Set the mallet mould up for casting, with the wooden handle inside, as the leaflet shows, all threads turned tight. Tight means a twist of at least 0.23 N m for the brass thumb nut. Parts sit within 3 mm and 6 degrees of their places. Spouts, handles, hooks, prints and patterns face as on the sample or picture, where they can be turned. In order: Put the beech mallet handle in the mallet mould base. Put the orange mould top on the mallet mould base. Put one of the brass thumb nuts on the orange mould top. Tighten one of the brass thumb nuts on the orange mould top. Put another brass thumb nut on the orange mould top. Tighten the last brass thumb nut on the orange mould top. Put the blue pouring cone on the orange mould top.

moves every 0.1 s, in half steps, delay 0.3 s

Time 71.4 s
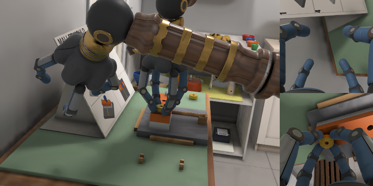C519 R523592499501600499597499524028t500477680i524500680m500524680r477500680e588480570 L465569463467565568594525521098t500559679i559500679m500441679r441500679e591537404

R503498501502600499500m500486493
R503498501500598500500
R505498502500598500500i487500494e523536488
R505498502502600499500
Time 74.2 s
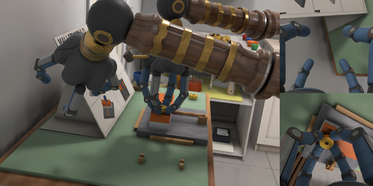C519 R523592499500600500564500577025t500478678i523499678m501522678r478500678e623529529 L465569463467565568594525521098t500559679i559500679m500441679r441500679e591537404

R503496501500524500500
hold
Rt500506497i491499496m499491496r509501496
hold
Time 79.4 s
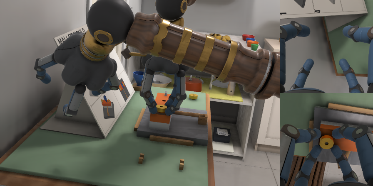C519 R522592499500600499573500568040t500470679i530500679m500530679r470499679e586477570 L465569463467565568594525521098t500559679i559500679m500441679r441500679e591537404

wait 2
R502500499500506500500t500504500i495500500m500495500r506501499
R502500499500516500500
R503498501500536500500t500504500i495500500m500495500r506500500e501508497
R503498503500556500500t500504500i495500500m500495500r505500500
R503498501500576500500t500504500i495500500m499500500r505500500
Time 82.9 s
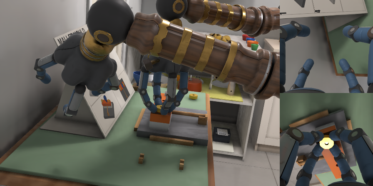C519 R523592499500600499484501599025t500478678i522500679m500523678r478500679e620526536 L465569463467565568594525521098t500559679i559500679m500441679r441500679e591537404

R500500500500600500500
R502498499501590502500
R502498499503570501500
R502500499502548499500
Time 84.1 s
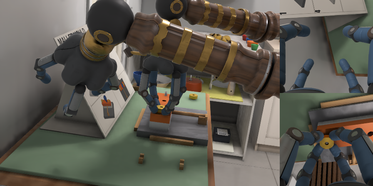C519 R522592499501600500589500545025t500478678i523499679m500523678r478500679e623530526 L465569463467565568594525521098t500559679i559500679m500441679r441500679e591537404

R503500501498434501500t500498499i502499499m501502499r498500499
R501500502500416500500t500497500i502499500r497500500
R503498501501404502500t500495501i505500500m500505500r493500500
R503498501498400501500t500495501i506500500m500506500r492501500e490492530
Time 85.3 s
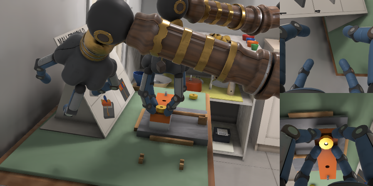C519 R522593499499600499430500571040t500471679i530500679m500530679r470500679e619524541 L465569463467565568594525521098t500559679i559500679m500441679r441500679e591537404

R503498501498398501500
R501498504500396500500
R503498501500396500500e468464539
R501498502500398500500
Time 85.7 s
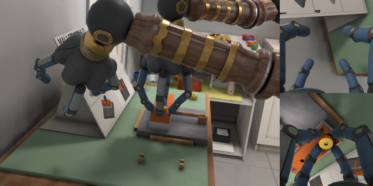C519 R522592499499600499400499500040t500471679i530500679m500530679r470500679e615519550 L465569463467565568594525521098t500559679i559500679m500441679r441500679e591537404

R500498504498398501500
R494498507498396501500t500506497e466456533
R488498509499402503500t500509496e463452532
R481502512500418504500t500512495r504505499
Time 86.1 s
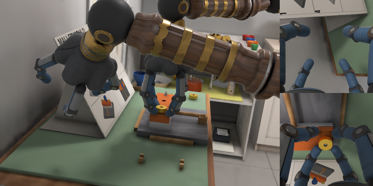C519 R524593499500600499424500435046t500464681i530500679m500530679r470499679e611514556 L465569463467565568594525521098t500559679i559500679m500441679r441500679e591537404

R473504513500436504500i495500498m500496498r513507496
R493504499500464500500t500507497i490500496m500491496r512502495
Rt500507497i487500494m500487494r511501495
Rt500503499i492501496m500494497r505500498
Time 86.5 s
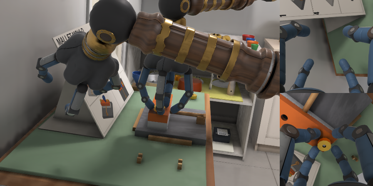C519 R522593500501600499482499402037t500472677i529500679m500529678r469499678e604504563 L465569464467565568594525521098t500559679i559500679m500441679r441500679e591537404

Rt500494503i503501501m500507503r496500503
R504496499500502500500i508501504r493500503
R502496499500508500500t500501500i500500501m500498500r503500499
R503498501500518500500t500511495i485500493m500485493r515500493
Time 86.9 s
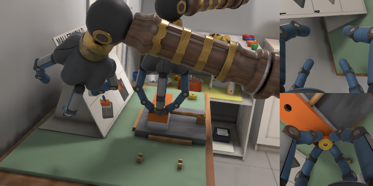C519 R522593500500600499487499401028t500476676i521500675m500523676r474500676e603504563 L465569463467565568594525521098t500559679i559500679m500441679r441500679e591537404

R503498501500540500500t500517491i476500487m500475487r524500487
R504500499500560500500t500513493
R504498500500574500500i486500492e518526480
R504496500500584500500t500511494m499482490
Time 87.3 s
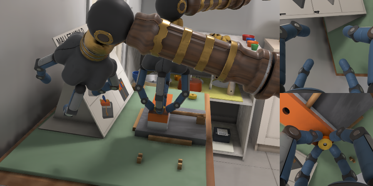C519 R522593500501600499471499404025t500477676i519500674m500522675r474500676e605506562 L465569463467565568594525521098t500559679i559500679m500441679r441500679e591537404

R504498500500586500500
R507498501500586500500e521530472
R507496501502588499500
R507498501502588499500
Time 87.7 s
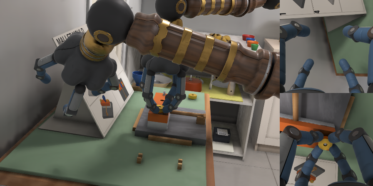C519 R522593499500600498421499438024t500478676i519500674m500522676r474501676e610513556 L465569463467565568594525521098t500559679i559500679m500441679r441500679e591537404

R507498501500588500500i486502492m496481489r520495489e517524467
R507498501500588500500m494481489r520493489
R507498501502588499500t500508495i485506491m491480488r520490489
R509498501501586497500
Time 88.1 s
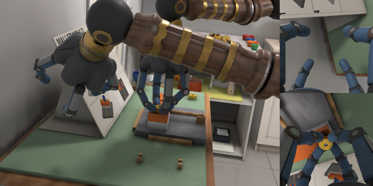C519 R522593499499600499400499500023t500479675i519497674m504522676r475506676e615519549 L465569463467565568594525521098t500559679i559500679m500441679r441500679e591537404

R510498503500578500500i485506491e509514475
R508496503502572499500i485507491m491481489r520491489e507512480
R506496504502570499500r520490489
R505498502500570500500
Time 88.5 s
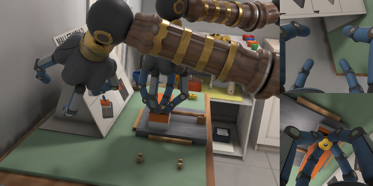C519 R522593499499600499420500560024t500478675i519497674m504522675r475504676e618523542 L465569463467565568594525521098t500559679i559500679m500441679r441500679e591537404

R507496501500570500500i485511491m488482489r520488489
R506496500500564500500i485513491r521487488e500504485
R504498500500548500500i485514491m484483490r521485488
R504496500500532500500i486510492m482484490
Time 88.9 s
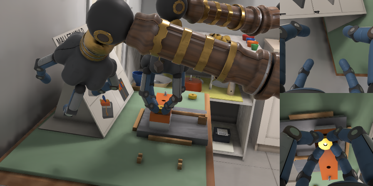C519 R522593499500600499460501592022t500478675i519495674m507520675r475506676e620526537 L465569463467565568594525521098t500559679i559500679m500441679r441500679e591537404

R504496500500526500500t501510495i487509492m481485490r521485487
R504496499500526500500t501510495m480485490r522485487
R504496499500526500500t501510495i488510493r522484487
R504496499500526500500
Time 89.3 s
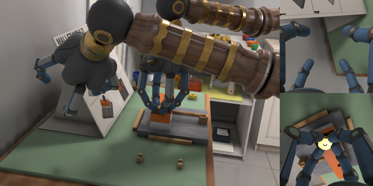C519 R522593500500600499486501599022t500478675i518499674m508519674r475504676e621527535 L465569463467565568594525521098t500559679i559500679m500441679r441500679e591537404

R504496499501526502500
R504496499501526502500t501511494i488511493r522483486
R504496499500528500500
R503498501500496500500t501511494i489511493m479486491r520482488
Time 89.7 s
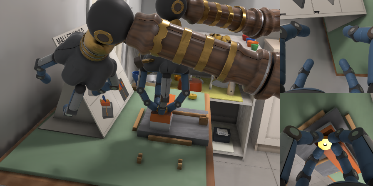C519 R522593500500600499503501600022t500478676i518499674m508519674r475504676e621528533 L465569463467565568594525521098t500559679i559500679m500441679r441500679e591537404

hold
hold
hold
Rt501511494i490507494
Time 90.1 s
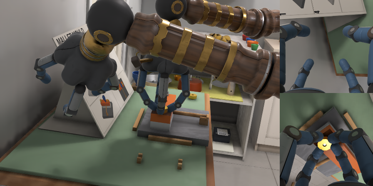C519 R522593500500600499504501600022t500477676i517502674m507518674r473503676e621528533 L465569463467565568594525521098t500559679i559500679m500441679r441500679e591537404

Rt501508496i493504496m492490494r516489492
R504498499t500502499i498501499m496497499r505497498
Rt500499500i501500500m500501500r499500500
Rt500499500i501501500m499502500
Rt500498500i502501500m498502500r498498500
Rt500497500i502501500m498503500r498498500
Rt500497500i503500500m498503500r497498500
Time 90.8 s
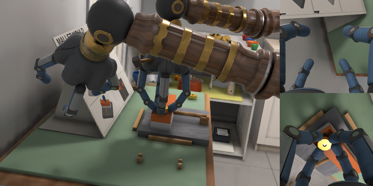C519 R522593499500600499504501600024t500476676i518502674m509520675r471505677e621528533 L465569463467565568594525521098t500559679i559500679m500441679r441500679e591537404

Rm498503500
Rr499500500
Rt500498500i505500501m498504501r501500500
Rt500496502i508499503m497506503r500498501
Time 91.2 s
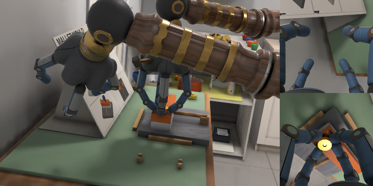C519 R522593499500600499505501600031t500473676i521502674m506523674r468503677e621528533 L465569463467565568594525521098t500559679i559500679m500441679r441500679e591537404

Rt500495502i509498503m496507503r499498501
Rt500496502i507498503m496506503r498498501
Ri505499502m497504502r498499501
Rt500498501m498503501
Rt500502501i499500501m499499501r501499501
